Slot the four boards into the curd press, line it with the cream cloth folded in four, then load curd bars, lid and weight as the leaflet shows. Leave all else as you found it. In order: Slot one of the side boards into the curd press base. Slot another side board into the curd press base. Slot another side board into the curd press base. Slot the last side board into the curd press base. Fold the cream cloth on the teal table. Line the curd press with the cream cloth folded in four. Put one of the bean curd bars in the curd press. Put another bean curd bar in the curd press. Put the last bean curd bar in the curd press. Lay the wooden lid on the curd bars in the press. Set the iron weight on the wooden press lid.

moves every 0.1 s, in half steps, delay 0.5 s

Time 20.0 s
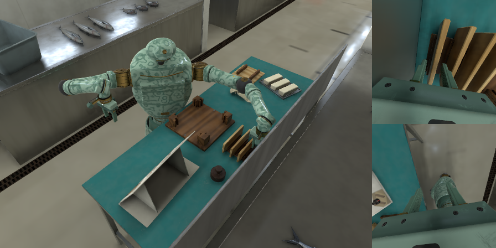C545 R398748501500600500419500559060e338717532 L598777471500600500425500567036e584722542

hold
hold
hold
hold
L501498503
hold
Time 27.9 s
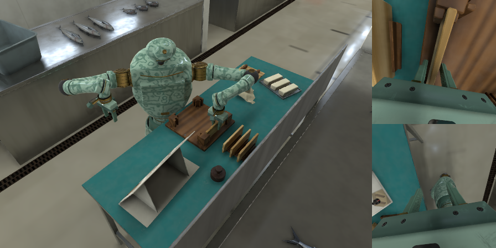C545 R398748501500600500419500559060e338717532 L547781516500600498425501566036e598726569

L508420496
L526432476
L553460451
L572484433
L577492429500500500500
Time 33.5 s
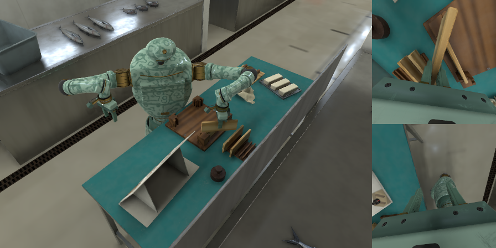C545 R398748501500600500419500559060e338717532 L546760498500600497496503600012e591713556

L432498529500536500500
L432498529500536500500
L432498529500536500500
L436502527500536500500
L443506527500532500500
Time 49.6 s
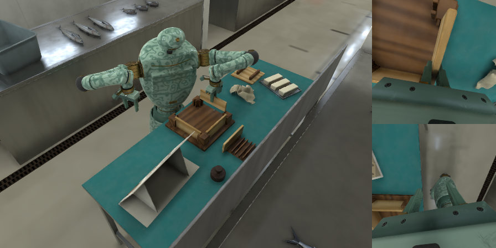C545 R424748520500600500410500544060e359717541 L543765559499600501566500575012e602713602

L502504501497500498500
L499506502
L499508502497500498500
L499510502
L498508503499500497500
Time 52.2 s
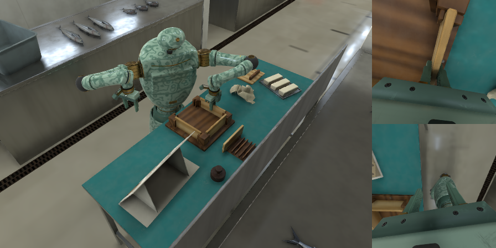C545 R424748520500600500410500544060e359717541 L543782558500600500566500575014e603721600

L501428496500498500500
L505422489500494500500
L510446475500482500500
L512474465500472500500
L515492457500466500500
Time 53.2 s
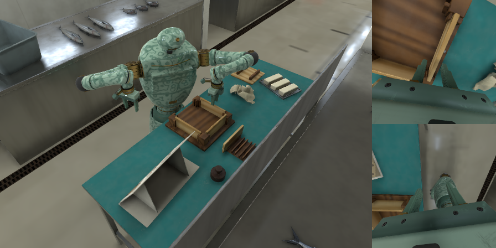C545 R424748520500600500410500544060e359717541 L546764552499600500554501584036e601713600

L518496452500464500500
L518496452498464499500
L518496452498464499500
L517496454498464499500
L518496452498464499500
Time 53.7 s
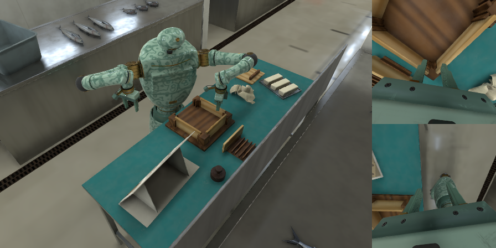C545 R424748520500600500410500544060e359717541 L550763540499600500525501597036e599713595

L518496452500464500500
L518496452500464500500
L518496452498464499500
L517496454498464499500
L517496454498464499500
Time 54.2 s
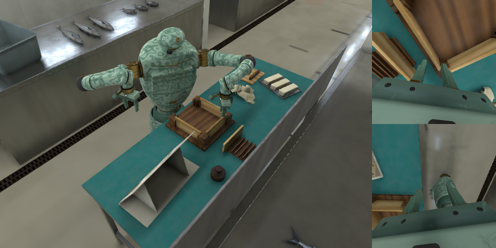C545 R424748520500600500410500544060e359717541 L556763526500600499487501599036e595713588

L517496454498464499500
L517498454498466499500
L517500458498464499500
L516504462498466499500
L518512464497474501500
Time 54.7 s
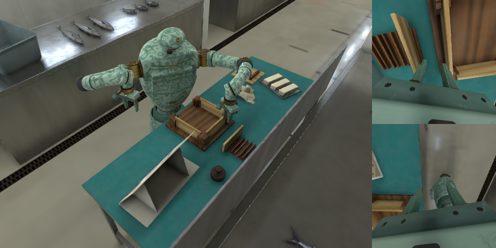C545 R424748520500600500410500544060e359717541 L561762512500600500455500589036e589713581

L519524465499484502500
L518536471
L515542481
L509528494498500499500
L503508499
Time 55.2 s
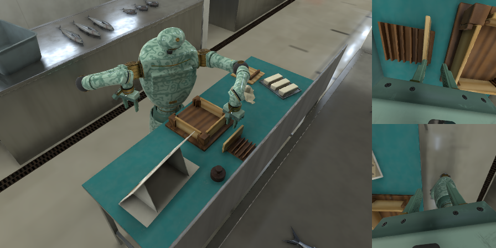C545 R424748520500600500410500544060e359717541 L565763501500600499428501570036e582714573

hold
hold
L500516500
L502532501499500497500
L503542502
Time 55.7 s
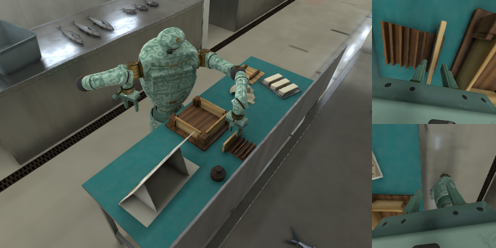C545 R424748520500600500410500544060e359717541 L569771495500600499425500566036e578719568

L505544503
L503542502
L502538504
L501522503498500499500
hold
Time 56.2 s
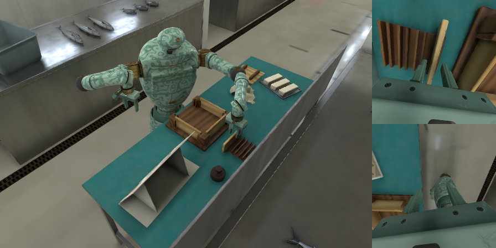C545 R424748520500600500410500544060e359717541 L569775495501600499425501566036e578721568

hold
L500498500500500500464
hold
hold
hold
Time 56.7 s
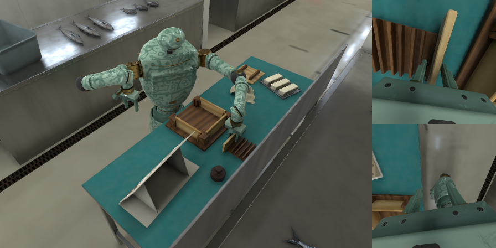C545 R424748520500600500410500544060e359717541 L570785496501600499425502566036e580727569

L502494501
L502470501
L500440500
L500414500
L497404505
L481412521
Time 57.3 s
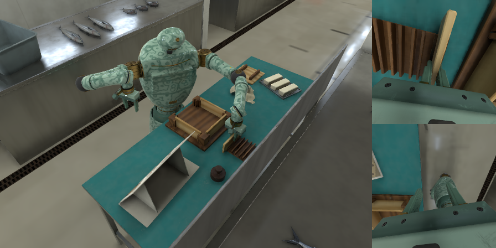C545 R424748520500600500410500544060e359717541 L570785496501600498425502566012e579727569

L460432538502500501500
L439462558
L423486571
L415498578
L414500580
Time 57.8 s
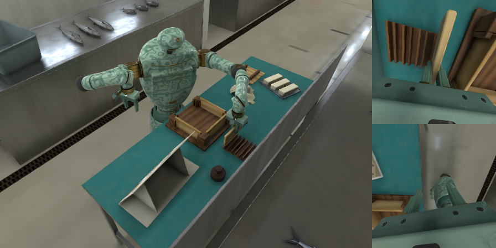C545 R424748520500600500410500544060e359717541 L569766496501600498425502566012e579717569

L414500580
L415500578
L415500578e499514494
L415500578
L415498578
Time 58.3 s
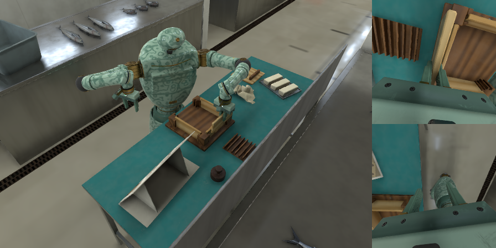C545 R424748520500600500410500544060e359717541 L551759513501600498425503566012e585712577

L414498580503502499500
L414500580
L415502578
L419504573
L429510565
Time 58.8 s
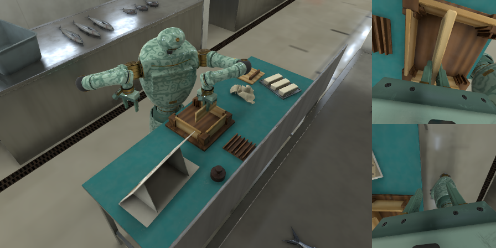C545 R424748520500600500410500544060e359717541 L528759533501600498425502566012e587714577

L455522542
L480532518
L494524505
hold
hold
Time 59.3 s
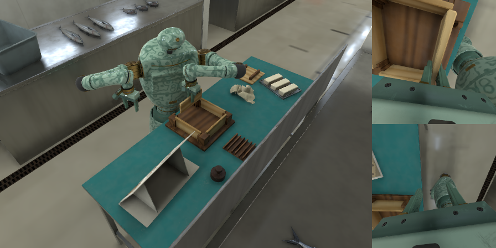C545 R424748520500600500410500544060e359717541 L506759553501600498425502567012e578714569

hold
L499500502
L496502502
L493504503499498497500
L492506502
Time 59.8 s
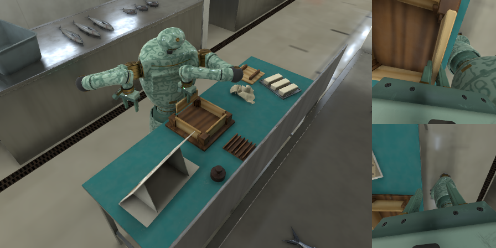C545 R424748520500600500410500544060e359717541 L502765557501600499425501567012e573718565

L492506502501500498500
L496508502
L497506501501500498500
L495506497
L493504495503502499500
L496506499502502501500
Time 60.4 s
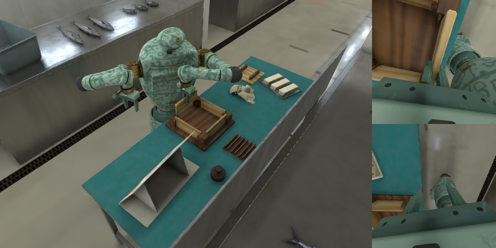C545 R424748520500600500410500544060e359717541 L501766557502600499425502566012e572719564

L497508501498502503500
L499510504497502505500
L501512506497502505500
L501512506
L501512506
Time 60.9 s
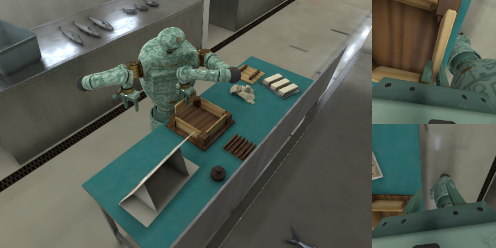C545 R424748520500600500410500544060e359717541 L500767556503600500424502565012e570719563

hold
hold
hold
L498492499494502505500
L498482496489502512500
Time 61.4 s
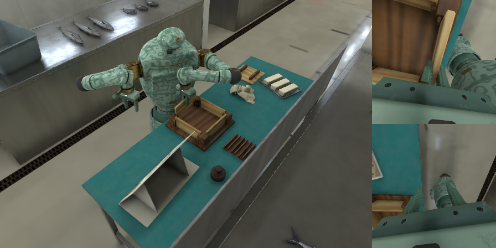C545 R424748520500600500410500544060e359717541 L500769556502600498424502565012e571721563

L499476494488502514500
L499478494488502511500
L498486496493502507500
L498494499498500503500
hold
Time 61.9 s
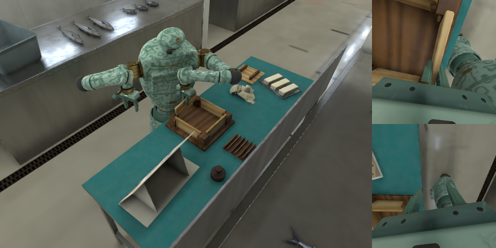C545 R424748520500600500410500544060e359717541 L500769556500600497425502566012e572721564

hold
L499500502
L498504503496500502500
L498508503495500504500
L501508503
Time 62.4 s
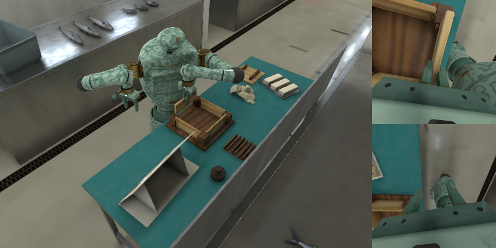C545 R424748520500600500410500544060e359717541 L500765555491599489425501567012e576722566

L502506504499500502500
L504504508
L504502508
L504504508504500498500
L503508507505500496500
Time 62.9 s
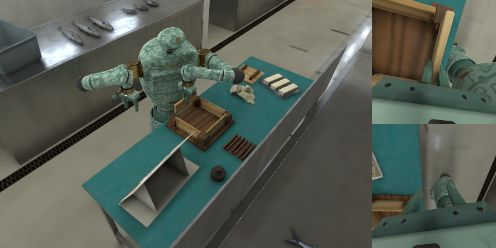C545 R424748520500600500410500544060e359717541 L499766555490599487425501566012e576723567

L503512507505500496500
L502512504e493514495
L501512503504500498500
L501510503504500498500
hold
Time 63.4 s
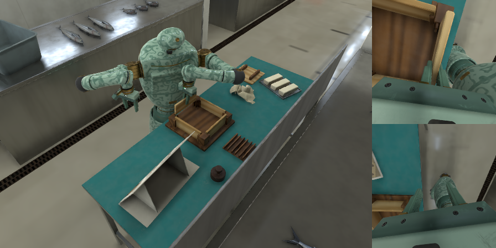C545 R424748520500600500410500544060e359717541 L499767555489599487425501567012e577724567

hold
hold
L501514503
L501530503501500498500
L501536503
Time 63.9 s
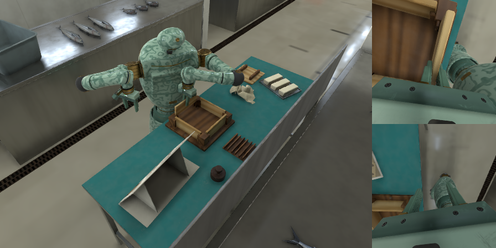C545 R424748520500600500410500544060e359717541 L500770555491599489425501566012e576726566

L501536503504500498500
L501538503
L501534503
L501520503
hold
hold
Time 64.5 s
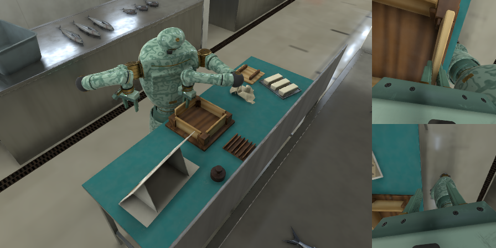C545 R424748520500600500410500544060e359717541 L500775555492599489425501566012e576729566

hold
R520504506500488500485 L501502503501502498524
R540510513500474500500 L501496503
R550514515500468500500 L500474500501500498500
R552514516500468500500 L501446498501500498509
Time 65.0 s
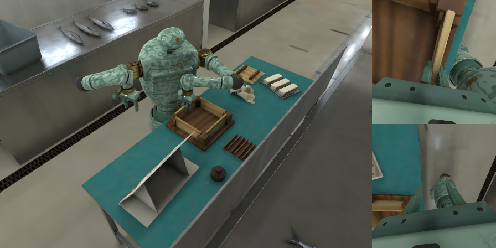C545 R424748520500600500410500544060e359717541 L500782555492599490425501566012e576733566

R554514517500466500500 L504426501
R554514517500466500500 L513420502500504500500
R554514517500466500500 L534444504501516498500
R554514517498466499500 L553474507502530497500
R555514516498466499500 L566490509502536497500
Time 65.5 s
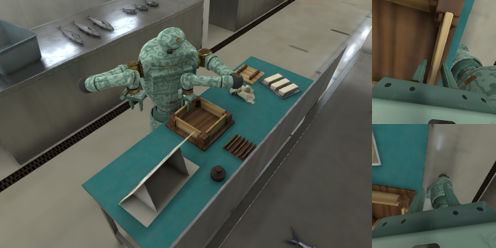C545 R432750523500600500404500527045e363716536 L500778555493599491425501566045e576731566

R555514516501466498500 L571494510503536495500
R555514516501466498500 L573494511502536494500
R552514516500466500500 L573494511502536494500
R552514516500468500500 L573494511502536497500
R554514517500468500500 L573496511502536497500
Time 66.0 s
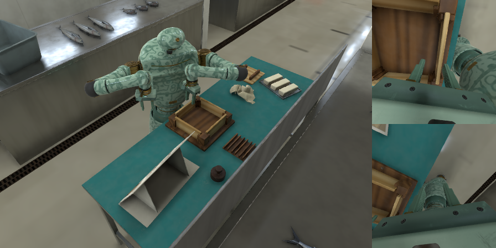C545 R447754527499600499400499495045e375715527 L509764556493599492437502577045e582720571

R554514517500466500500 L572496508502534494500
R552514516498466499500 L571494510502536494500
R550512515498468499500 L571494510503536495500
R544510513501472498500 L571494510503536495500
R526506508501482498500 L566494509501532496500
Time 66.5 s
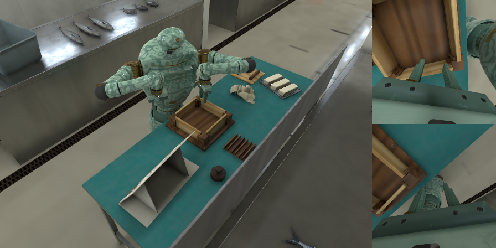C545 R462759531499600500407500464045e390715519 L529763559495600496466502594045e596717588

R508502503 L556494507501528496500
L533496505501518496500
hold
L500500500
L500500500500500500500
